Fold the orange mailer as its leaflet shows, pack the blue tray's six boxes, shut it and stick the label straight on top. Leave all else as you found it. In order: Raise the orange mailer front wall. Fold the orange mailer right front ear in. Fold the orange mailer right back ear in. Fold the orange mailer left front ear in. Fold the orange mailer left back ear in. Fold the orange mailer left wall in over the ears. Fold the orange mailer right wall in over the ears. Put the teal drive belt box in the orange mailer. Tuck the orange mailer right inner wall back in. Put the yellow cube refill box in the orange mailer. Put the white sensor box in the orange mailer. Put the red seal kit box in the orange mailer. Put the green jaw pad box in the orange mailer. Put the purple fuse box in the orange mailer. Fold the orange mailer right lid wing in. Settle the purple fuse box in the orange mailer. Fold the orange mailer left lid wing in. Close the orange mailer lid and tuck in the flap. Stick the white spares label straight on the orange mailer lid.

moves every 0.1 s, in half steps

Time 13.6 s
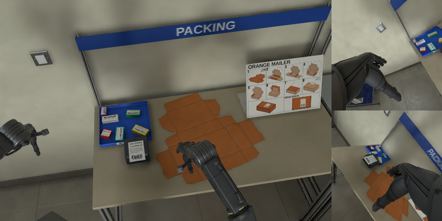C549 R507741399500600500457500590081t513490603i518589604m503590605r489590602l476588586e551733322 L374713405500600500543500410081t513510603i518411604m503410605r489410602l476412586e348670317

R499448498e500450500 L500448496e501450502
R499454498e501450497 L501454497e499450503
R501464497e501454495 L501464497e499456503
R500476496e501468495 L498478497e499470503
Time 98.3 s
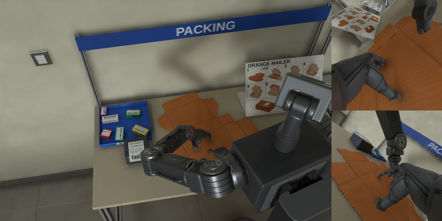C549 R543811441472591532439458567046t513500602i513580603m505537562r492534556l482533550e644786397 L532826473501600502416502446081t513508603i518411604m503410605r489410602l476412586e477750405

R504518486482500485500t501494504i500505503
R503524489482500485500t500498502i500502502
R501528495482498485500t500496501i500506501
R497532499484498484500t499499500i500501500
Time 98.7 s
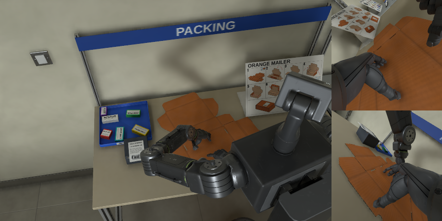C549 R544816439481596521436471571054t513495604i513585605m505537562r492534556l482533550e642786397 L532826473501600502416502446081t513508603i518411604m503410605r489410602l476412586e477750405

R495532503484500484500t499494499i500505499
R494534506484500484500
R494536506482500485500t500496499
R497536506483500487500
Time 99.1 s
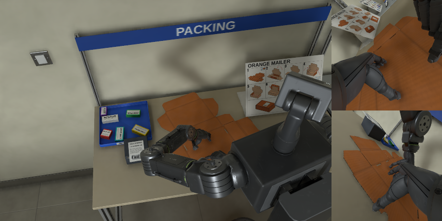C549 R543822439490599511434485573060t512490603i512589604m505537562r492534556l482533550e637787400 L532826473501600502416502446081t513508603i518411604m503410605r489410602l476412586e477750405

R497530506489500490500
R498522508 Lm502507502
R496512509
R497506511
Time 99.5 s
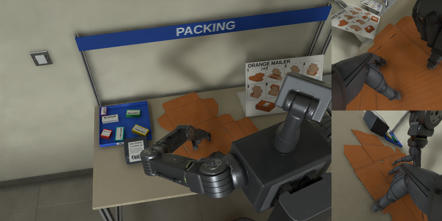C549 R543826441493599508433489574062t513488603i512589604m505537562r492534556l482533550e635788402 L532826473501600502416502446081t513508603i518411604m503410605r489410602l476412586e477750405

R495502512
R496500509
R497500506
Rt499503501
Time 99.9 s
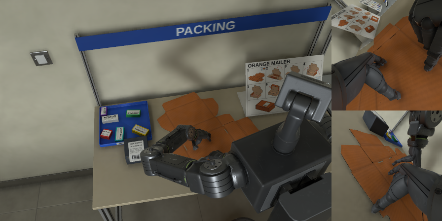C549 R542826442493599508433489574064t513487602i512589604m505537562r492534556l482533550e634788403 L532826473501600502416502446081t513508603i518411604m503410605r489410602l476412586e477750405

Rt499504501
Rt499505502
hold
Rt499506502
hold
Rt499507502
hold
Rt499507502
Rt499507502
hold
Rt499508502
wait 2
R502496503508500509500t498508502
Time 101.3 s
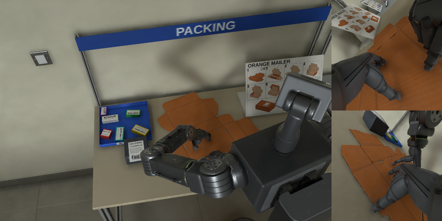C549 R542826442493599508433490574062t513488603i512589604m505537562r492534556l482533550e634788403 L532826473501600502416502446081t513508603i518411604m503410605r489410602l476412586e477750405

R502490503516500516500t498509502 Lm501507503
R504486500525500523500
R505484497530500527500e538494473
R507484496531500528500
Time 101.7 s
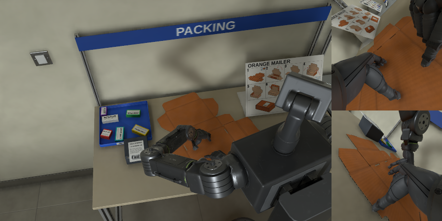C549 R543823442482596520436473572059t512491603i512589604m505537562r492534556l482533550e639787399 L532826473501600503416503446081t513508603i518411604m503410605r489410602l476412586e477750405

R508486493531498528500
R508486493531500528500t499504500
R508486493531500528500t499503500
R508484493530500527500 Lm502507502
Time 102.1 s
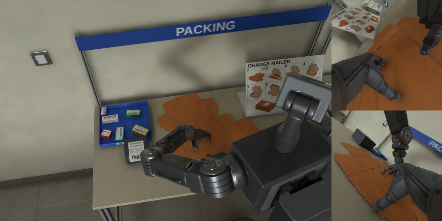C549 R543820441467587537442451565058t512492603i512589604m505537562r492534556l482533550e644785392 L532826473501600503416503446081t513508603i518411604m503410606r489410602l476412586e477750404

R507484492529498525500
R508484490528498523500t501497500
R508482490525498523500t501496500
R508480493524500521500
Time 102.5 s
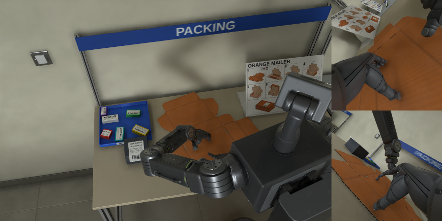C549 R544816440455574550450433555059t512491603i512589604m505537562r492534556l482533550e647783387 L532826473501600502416503446081t513508603i518411604m503410605r489410602l476412586e477750405

R505476497522500522500
R504474500521500520500
R501474502517498518500
R500472507513500514500 Lm501507501
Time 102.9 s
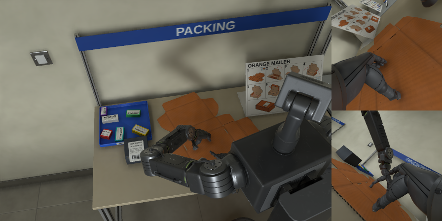C549 R545811440447561559459421545060t512490603i512589604m505537562r492534556l482533550e650784393 L532826473501600502416503446081t513508603i518411604m503410605r489410602l476412586e477750405

R495472512
R492472518501500502500
R488476523498498497500
R492484518495500496500
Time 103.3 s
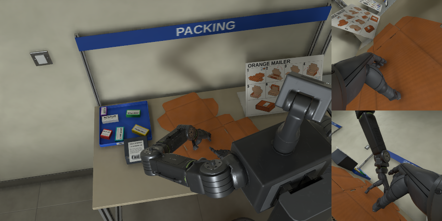C549 R544807443446559560460419543060t512490603i512589604m505537562r492534556l482533550e649784394 L532826473501600502416502446081t513508603i518411604m503410604r489410602l476412586e477750405

Lm502507503
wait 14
Lm501507503
hold
hold
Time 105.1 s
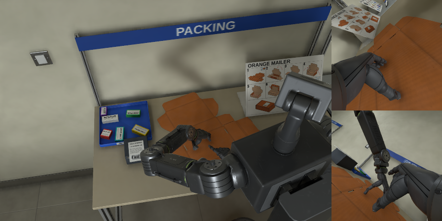C549 R543806444446560559460420545060t512490603i512589604m505537562r492534556l482533550e649784393 L532826473501600502416503446081t513508603i518411604m503410605r489410602l476412586e477750405

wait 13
Lm502508502
hold
hold
hold
hold
hold
hold
hold
Lm502507502
hold
hold
hold
R499506498493500492500t500502501i500498501 L497494499m501507502
R500512496485500486500i500495502 L493472508495500503500
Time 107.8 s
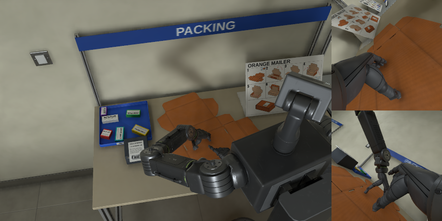C549 R543806444448563558458422546059t512491604i513588604m505537562r492534556l482533550e649784393 L532825473501600501416502446081t515507603i518411604m504412606r489410602l476412586e477750405

R499516491479500480500t500504501i500496501e488494460 L484466532t501500501
R502518487479500480500t500506501i500496501e492496479 L475472556498498501500t498502500m500499499
R504518486479500480500t500507501i500495501e495498491 L471486570498498501500t497503500m499495498
R505520488477500481500t501518502i501483502m500500498r500500498l500500498 L470496575t498503500m499494499
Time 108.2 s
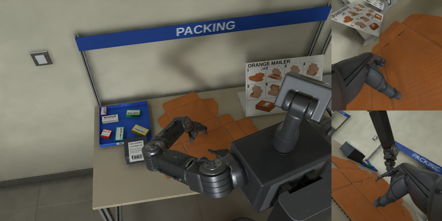C549 R543810442456576549449435556048t512498605i513581606m505537562r492534555l482533550e647783388 L527821483501600500416500445081t513509603i518411604m504413606r489410602l476412586e479748409

R505522488476500479500t500501498i500497497m500500501r499500500l500501500 L473510569501496502500m499496499
R504524486476500479500t500500494i500501494m500500501r500500501l500500501 L478524557
R504526486478500478500t500497493i500504493r500500501l500500501 L485530534
R504528486478500478500t500504497i500499499 L495526515
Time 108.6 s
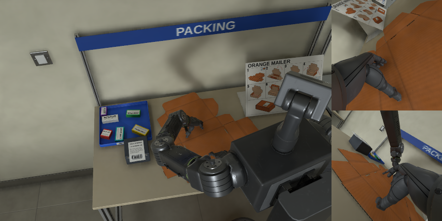C549 R544815440467587537442450564041t513503600i513576600m505537563r492534556l482533550e646784388 L524825492501600500417500444081t513510603i518411604m503410605r489410602l476412586e488751415

R506530487478500478500t501515499i501484498m500500498r500500498l500500498 L498524501
R505530488477498481500t500502495i500496494m500500499r500500499l501500500 L499522498
R504532491477498481500t499499493m500500501r500500501l500500501
R504532495476500479500t499496494i499505494m500500501r500500501l500500501 Lm499500502
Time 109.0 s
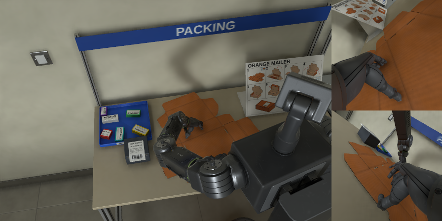C549 R545821437477594525436467570033t513508595i513571595m505537562r492534555l482533550e644785391 L523826492501600502417502444081t513511603i518411604m504410604r489410602l476412586e490752416

R505532497478500478500t500501495i500499496
R503528498479500480500t501503497i500497497 Lm499500502
R502518499485500486500t500506499i500494499m500500499r500500499l500500499
Rt500501499i500499499m501500500r500501500l501500500 L501520497t499499500m498500502
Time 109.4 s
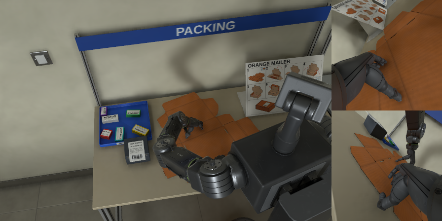C549 R546825436488598514434482573027t513511592i513566592m505537562r492534555l482533550e640786394 L523826493502600502417503444081t513511603i518411604m504410604r489410602l476412586e490752415

Rt500507498i501494498m500500499r500500499l500500499
R501502502t500499499i500502500m500500501r500500501l500500501 Lm498500503
hold
hold
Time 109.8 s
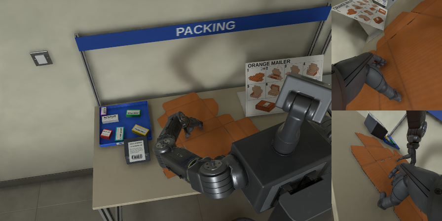C549 R546825436488598513434482573028t513512590i513567592m505537563r492534556l482533551e640786394 L523826492502600503417503444081t513511603i518411604m504410605r489410602l476412586e490753415

Rt500499500i500501500 Lm498500502
Rl500500499
R500510504493500495500 Lm497500502
R499522505487500489500 Lt500498500
R498526508487500489500 Lt500497500
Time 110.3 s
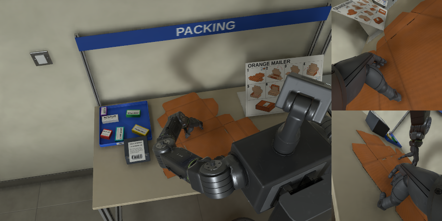C549 R546828436492599509433488574028t513511590i513568592m505537563r492534556l482533550e639787395 L523826492502600503417504444081t513511603i518411604m504410606r489410602l476412586e490753415

R497520511 Lt500497501m497500501
R498512513 Lt500495501
R496504514 Lt500494502
R496504514
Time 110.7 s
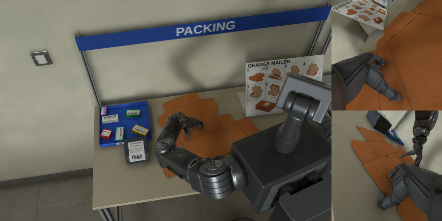C549 R546829437494600507433491574028t513511590i513568592m505537563r492534556l482533550e637787397 L523826492502600503417503444081t512510603i518411604m503410605r489410602l476412586e490753415

R495504515 Lt501493502
hold
Lt501495501
R500502507t499501500
R500500507 Lt501497500
R500494507504500502500
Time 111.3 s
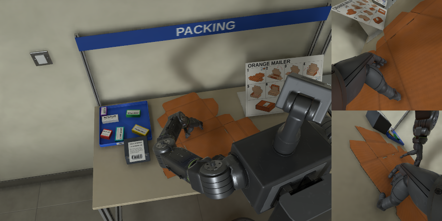C549 R545829438494600507433491574030t514510591i513568592m505537563r492534556l482533550e636787398 L523826492502600502417503444081t512509603i518411604m503410605r489410602l476412586e490753415

R499486505508500507500t499502500
R500480504512500512500 Lt501496501
R500474504515500514500t498503499e522496494
R500468504517498518500 Lm498502501
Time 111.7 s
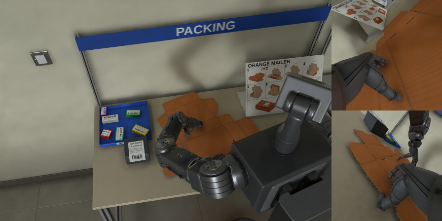C549 R545826438489599513434483573030t514509591i513568592m505537563r492534556l482533550e639787396 L523826492502600502417503444081t512510603i518411604m503409605r489410602l476412586e490753415

R500462504520498518500t498503498
R500458507521500520500t498504498 Lt502496501m499502502
R500452507524500521500 Lm499502502
R499446510525500523500 Lt503496501
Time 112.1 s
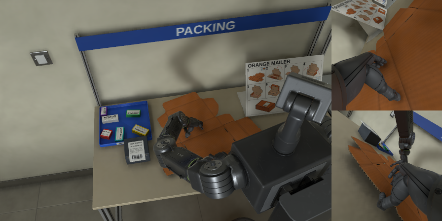C549 R545818438478594525436467570029t514511591i513568592m505537563r492534556l482533550e643786393 L523826493501600502417503444081t511509603i518411604m503409605r489410602l476412586e490752415

R496440514526500524500
R497434518526500524500t498503498
R494430522526500524500 Lt504496501m500503502
R491426528525500523500e506498499
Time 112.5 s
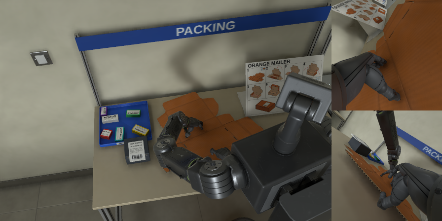C549 R544807440465586538442448563027t513512590i513568592m505537563r492534556l482533550e646784390 L523826493501600502417502444081t511509603i518411604m503409605r489410602l476412586e490752416

R489424532525500523500e500500507 Lt505497501m500504502
R486424536521500520500t498500499
R485428541516500516500
R481432546512500512500t499499500 Lt505496501
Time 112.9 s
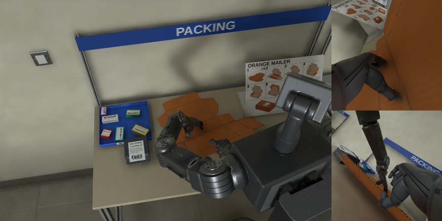C549 R542793446456575549449434556026t512513590i513568592m505537563r492534556l482533550e645785392 L523826493501600502417502444081t512510603i518411604m503409605r489410602l476412586e490752416

R480436549508500507500 Lm500504502
R484454540505500504500t500498500
Lt506497501m500505502
R498492508
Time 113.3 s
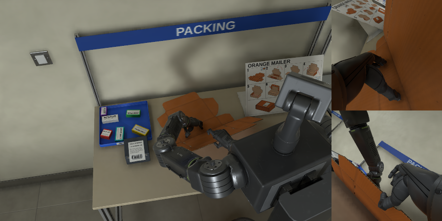C549 R539784453454572551451431553028t512511590i513568592m505537563r492534556l482533550e641786398 L523826493501600502417502444081t512510603i518411604m503409605r489410602l476412586e490752416

Rt501499500
Lm500505503
Lt505496501
hold
hold
Rt501501500 Lm499505502
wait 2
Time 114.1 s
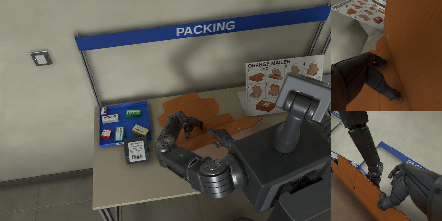C549 R539784453454572552451431553029t513511591i513568592m505537563r492534556l482533550e641786398 L523826493502600503417503444081t513510603i518411604m503410605r489410602l476412586e490752415

Rt500501499 Lm499506502
hold
hold
hold
hold
Lt504496501
hold
Lm500506502
hold
Rt499500500
hold
hold
Lt503496501
hold
hold
Lm500507502
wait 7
R494488517501500502500
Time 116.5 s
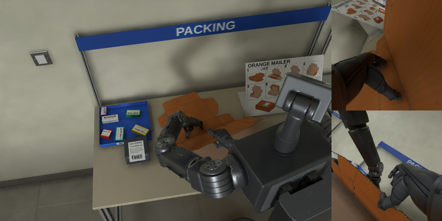C549 R539784453454572552452431553029t513511591i513568592m505537563r492534556l482533550e641786398 L523826493502600502417503444081t513510603i518411604m503410605r489410602l476412586e490752416

R488474530502500503500
R483466542
R484470540
R498498508499500498500
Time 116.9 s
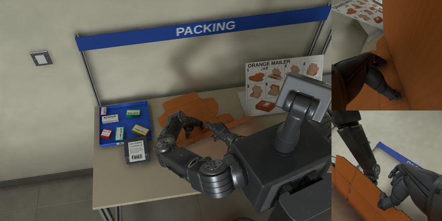C549 R536779459453571552453429553029t513511590i513568592m505537563r492534556l482533550e638787403 L523826493502600502417503444081t513510603i518411604m503410605r489410602l476412586e490752416

R514530473498500497500e523496475
R524558446495498496500 Lm500507502
R527572440494500494500 Lt502496501
R525584444489500490500
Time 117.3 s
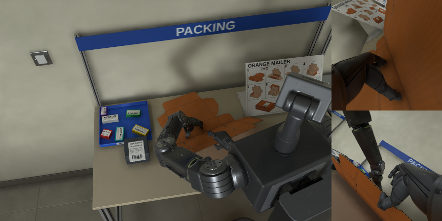C549 R540788450455574550450432554029t513511590i513568592m505537563r492534556l482533550e642786397 L524826493501600502417502444081t513510603i518411604m503410605r489410602l476412586e490752416

R524588449486500487500t500501500
R520592456481500483500 Lm500508503
R517588462480500482500
R515578466480500482500e508496490
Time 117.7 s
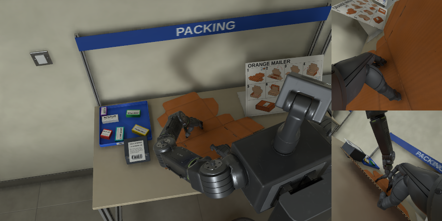C549 R544804441462583542444444561028t513512590i513568592m505537563r492534556l482533550e646784389 L524826493502600502417503444081t513510603i518411604m503410605r489410602l476412586e490752416

R520566470481500483500
R546558484483502487500t500499500
R578554503487504489500
R600554520489504490500
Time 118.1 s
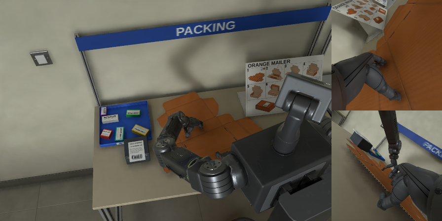C549 R554815439470589534441454567029t513511591i513568592m505537563r492534556l482533550e651782388 L523826493502600502417503444081t513510603i518411604m504410605r489410602l476412586e490752416

R605552533489504490500
R602552544489506490500e573472534 Lt501496500m499508502
R594548549490506492500
R563532537
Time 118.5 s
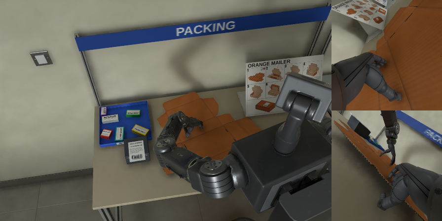C549 R571824446475592530441461571029t513511591i513568592m505537563r492534556l482533550e665777393 L524826493502600502417503444081t513509602i518411604m503410605r489410602l476412586e490752415

R531516521
R507506508499502498500 Lm499508503
R499502503 Lt501497501
hold
